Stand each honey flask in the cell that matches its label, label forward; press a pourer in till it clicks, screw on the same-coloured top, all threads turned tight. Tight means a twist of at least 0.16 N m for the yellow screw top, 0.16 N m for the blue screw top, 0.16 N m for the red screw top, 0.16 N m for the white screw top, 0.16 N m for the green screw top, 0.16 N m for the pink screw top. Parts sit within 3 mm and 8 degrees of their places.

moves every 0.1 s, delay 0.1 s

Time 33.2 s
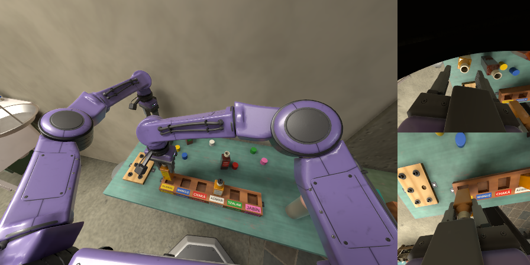C546 R467621317500600500597500476038e544542293 L437619391501600500582500443060e419558309 E505546

R501502500
hold
hold
R500500500 L500501500
R500506500 L501509499
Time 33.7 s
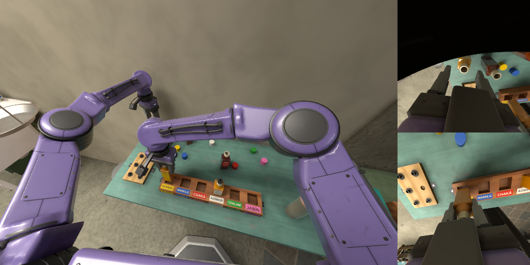C546 R467622317500600500597500476038e544542293 L437619391500600500582500443060e418558309 E505546

R501513500 L500519498
R501515500 L500531499
R501512500 L500537499500499500500
R500508500500499500500 L501534499
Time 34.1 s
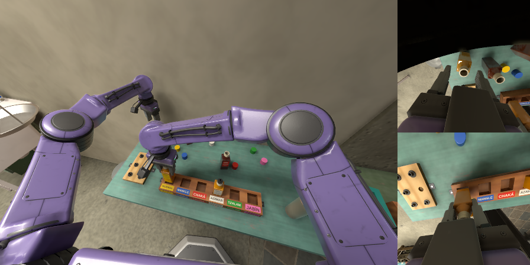C546 R467627317500600500597500476038e543544294 L437627391500600500582500443060e418561310 E505546

R500508499 L501526499
R500511499e499508503 L500514500500500500500
R500514499e499510504
R501514500
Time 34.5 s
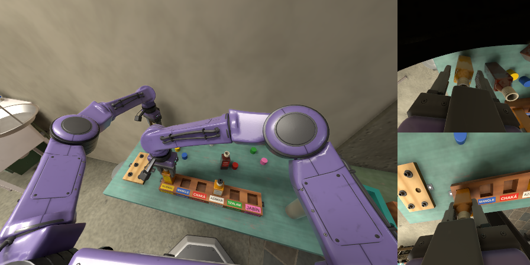C546 R467630317500600500597500477038e543545294 L437636390500600500582500443060e418564310 E505546

R501512500
R500507500
hold
hold
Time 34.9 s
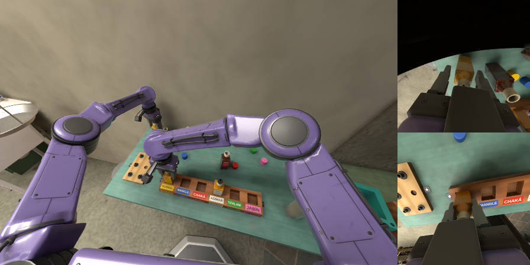C546 R467634317500600500597500477038e542548295 L437636390500600500582500443060e418564310 E505546

hold
R500501500500500500522 L500500500500500500473
hold
hold
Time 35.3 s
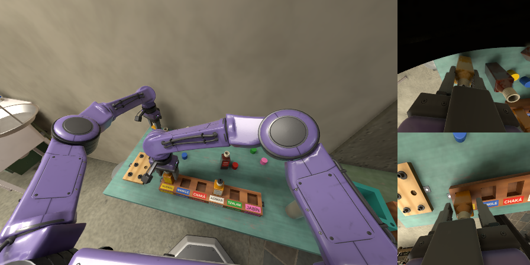C546 R467635317500600500597500477060e542548295 L437636390500600500582500443038e418564310 E505546

L500500500500500500492
R500493499 L500494500
R500482499 L501484500
R502466501 L500475495
R505453502499499500500e511481494 L500472487500499500500
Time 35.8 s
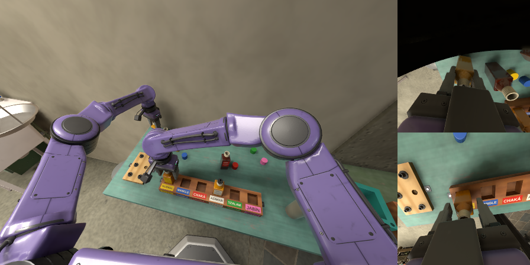C546 R467632317500600500597500477060e543547295 L437634390500600500582500443038e419563310 E505546

R516451507499497500500e521482496 L499471473500496500500e469473482
R532460513500495500500e533485499 L500470455500494500500e457467472
R549474520500493500500e546489501 L507471443500492500500e456465465
R562487521500492499500e555496501 L521473437499491500500e466467466
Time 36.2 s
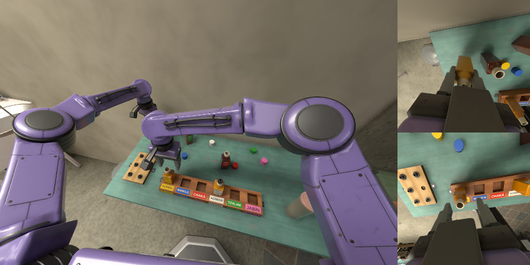C546 R475614320500600500598500482060e555539293 L437622379500600501585501448038e404550300 E505546

R570496521500491499500e559501500 L536478439498490500500
R574501522500491499500e560505496 L547483443498489500500
R574503522499491500500e559508493 L554487448499489500500
R573505522499492500500e556511490 L558490451499489500500
